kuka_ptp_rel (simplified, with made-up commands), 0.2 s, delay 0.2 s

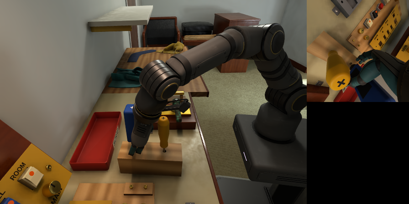R joints -22 36 21 67 -32 68 -39, 521 232 134, 24 -67 -70, 28 74 -62, 62, tips 13 2 105, 20 76 106, 5 77 105. Torso joints 425. Base. Camera 413 595 487, 16 -83 -53, -99 -17 -3

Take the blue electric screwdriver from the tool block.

PTP_REL {A1 -1.16, A2 1.25, A3 0.07, A4 -2.03, A5 -0.22, A6 0.85, A7 0.32}
GRIP(62.0)
